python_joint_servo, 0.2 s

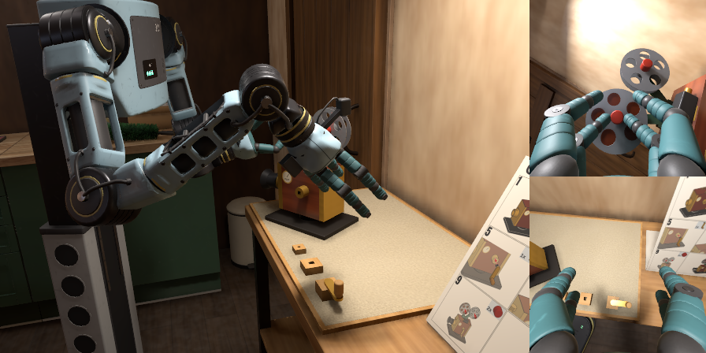R joints 8 24 12 116 42 -89 70, 521 -302 211, 58 27 -77, 42 -91 0, 110, tips 19 -63 131, 19 63 131, -19 63 131, -19 -64 131. L joints 6 16 -73 106 -97 -85 114, 405 33 251, 93 19 30, 35 -36 -86, 38, tips 19 27 131, 19 -27 131, -19 -17 131, -19 17 131. Torso joints 827. Base. Camera 446 -983 456, -9 95 -31, 100 8 -5
right.servo_j([0.133, 0.413, 0.201, 2.027, 0.728, -1.547, 1.230])
right.gripper.move(0.110)
right.move_thumb(0.019, -0.063, 0.131)
right.move_index(0.019, 0.063, 0.131)
right.move_middle(-0.019, 0.063, 0.131)
right.move_ring(-0.019, -0.064, 0.131)
left.servo_j([0.110, 0.272, -1.274, 1.851, -1.693, -1.481, 1.983])
left.gripper.move(0.038)
left.move_thumb(0.019, 0.027, 0.131)
left.move_index(0.019, -0.027, 0.131)
left.move_middle(-0.019, -0.017, 0.131)
left.move_ring(-0.019, 0.017, 0.131)
torso.move(0.827)
base.move(0.000, 0.000, 0.000)

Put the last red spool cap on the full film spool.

right.gripper.move(0.111)
right.move_thumb(0.019, -0.064, 0.131)
right.move_index(0.019, 0.064, 0.131)
left.servo_j([0.104, 0.256, -1.285, 1.842, -1.705, -1.489, 1.978])
left.gripper.move(0.037)
left.move_thumb(0.019, 0.026, 0.131)
left.move_index(0.019, -0.026, 0.131)
left.move_middle(-0.019, -0.019, 0.131)
left.move_ring(-0.019, 0.018, 0.131)
